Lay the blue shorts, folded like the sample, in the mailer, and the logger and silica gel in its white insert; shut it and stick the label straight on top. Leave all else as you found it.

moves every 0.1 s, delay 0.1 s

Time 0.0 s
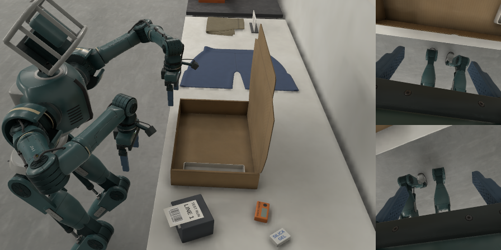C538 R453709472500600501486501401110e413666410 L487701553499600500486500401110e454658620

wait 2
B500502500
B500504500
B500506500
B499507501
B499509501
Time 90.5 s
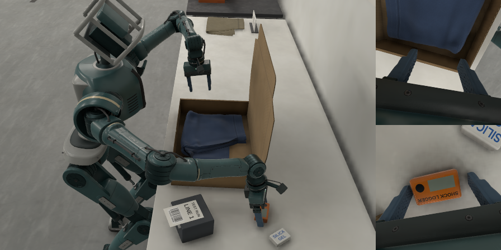C538 R568751449525597493473500404095e482685437 L515708579514599499401514505070e490659653

R500500500500500500496
R500500500500500500496
R500500500500500500496
R500500500500500500496
R500500500500500500496
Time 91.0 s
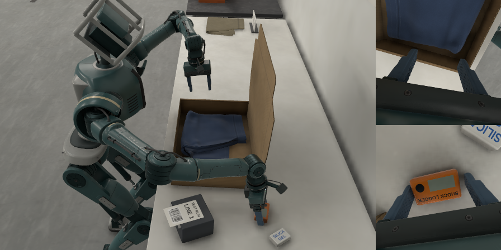C538 R568751449525597493473500404085e482685437 L515708579514599499401514505070e490659653

R500500500500500500496
R500500500500500500496
R500500500500500500496
R500500500500500500496
R500500500500500500496
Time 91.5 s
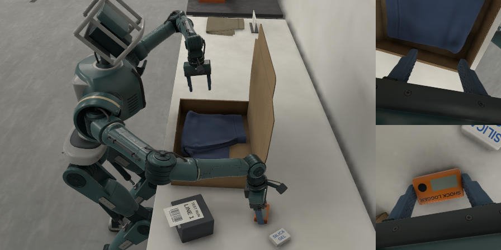C538 R568751449525597493473500404075e482685437 L515708579514599499401514505070e490659653

hold
R500500500500500500496
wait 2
R497497499500501500505
R494494497500502500500
R492490497500502500500
R490488498500502500500
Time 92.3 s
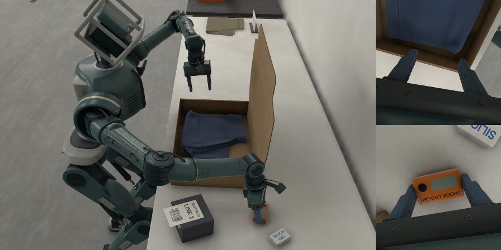C538 R566750448525597492471500404074e481685436 L515708579514599499401514505070e490659653

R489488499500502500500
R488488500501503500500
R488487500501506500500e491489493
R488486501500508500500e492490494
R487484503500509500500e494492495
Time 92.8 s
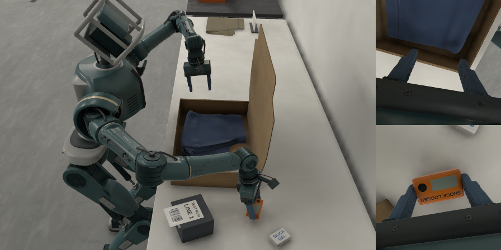C538 R560743448524597491463500407074e476681431 L515708579514599499401514505070e490659653

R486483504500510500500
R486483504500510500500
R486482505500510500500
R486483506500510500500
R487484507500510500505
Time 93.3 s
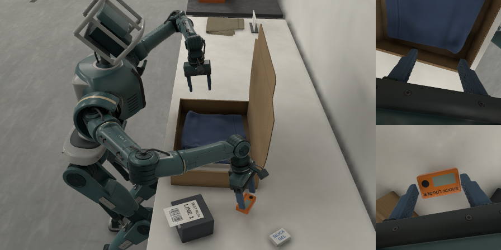C538 R552733450522596486447500415069e472676428 L515708579514599499401514505070e490659653

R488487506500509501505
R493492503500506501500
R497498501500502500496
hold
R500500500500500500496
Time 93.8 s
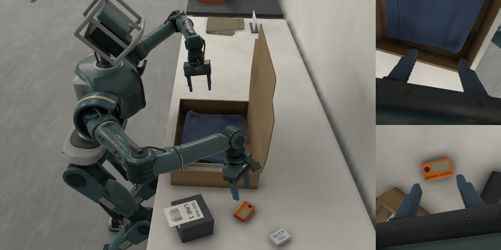C538 R548729452520597484438500422060e470674427 L515708579514599499401514505070e490659653

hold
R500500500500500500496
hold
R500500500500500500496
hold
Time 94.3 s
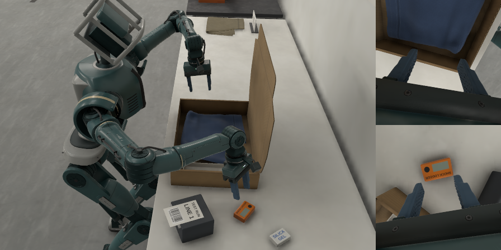C538 R548729452520597484438500422049e470674427 L515708579514599499401514505070e490659653

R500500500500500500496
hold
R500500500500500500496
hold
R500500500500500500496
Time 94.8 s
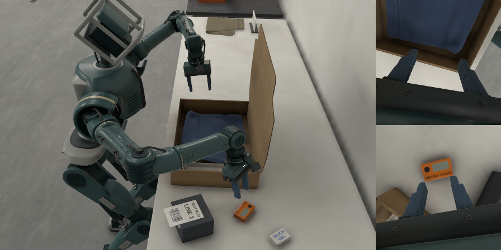C538 R548729452520597484438500422040e470674427 L515708579514599499401514505070e490659653

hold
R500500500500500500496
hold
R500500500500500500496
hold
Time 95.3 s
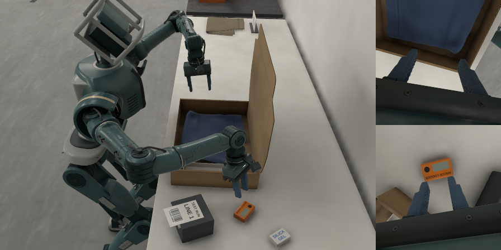C538 R548729452520597484438500422029e470674427 L515708579514599499401514505070e490659653

R500500500500500500530
R501502500
R502504499501500501540
R502506499502500502535
R503508498502500502540
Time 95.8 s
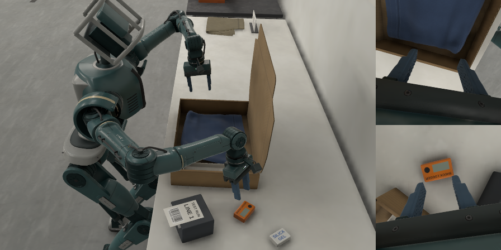C538 R548730452519597485438500422051e470674428 L515708579514599499401514505070e490659653

R504510498501500502500
R504511498501500502536
R503511499501500502500
R503512498502500502500
R503513498502500502500
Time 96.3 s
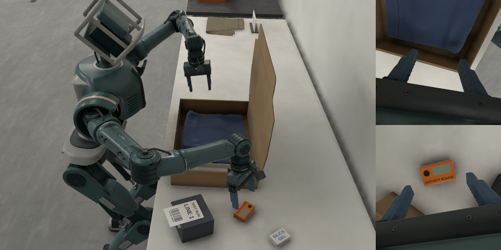C538 R550735451515598487438500422096e473676429 L515708579514599499401514505070e490659653

R502514499
R502515499501500501500
R502515499501500502500
R501516499501500502500
R501515499502500502500
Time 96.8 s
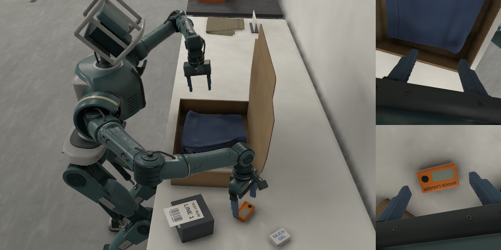C538 R551744451512599490437500422100e475680430 L515708579514599499401514505070e490659653

R500513500
R500510500500500500497
R500509500
R500509500
R500509500
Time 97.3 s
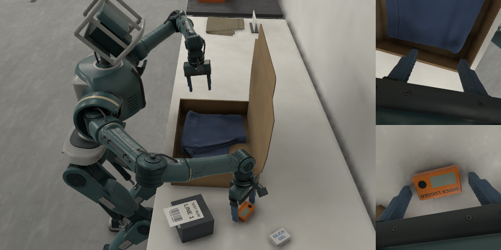C538 R551750450511599491437500422097e476682431 L515708579514599499401514505070e490659653

R500507500
R500506500
R500504500
R500504500
hold
R500504500
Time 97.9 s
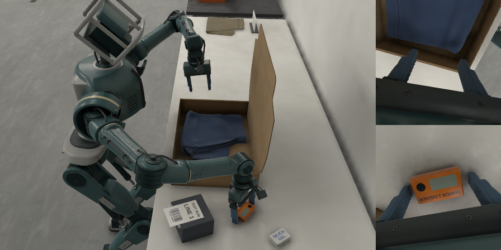C538 R552752450511599492437501422097e476684431 L515708579514599499401514505070e490659653

hold
R500504500500500501489
R500503500
R500500499
R499499497499500501460
R500499498499500500460
